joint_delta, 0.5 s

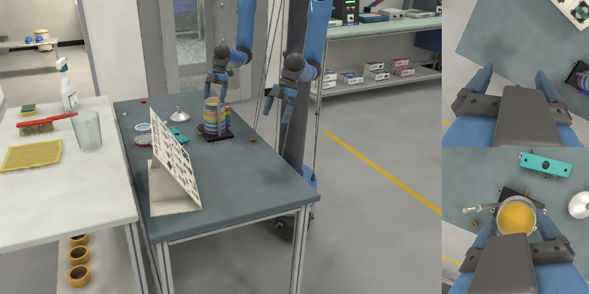R joints -21 3 111 -5 -95 12, 493 -81 188, 34 4 -94, 12 -99 0, 85. L joints 17 9 109 11 -94 -22, 548 317 226, 43 -6 -90, -14 -99 0, 93. Torso joints 779. Base. Camera 1662 1077 822, -63 -61 -48, -68 73 -2

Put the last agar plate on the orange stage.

R503504495500503497498 L500501499500500500500 B500500500
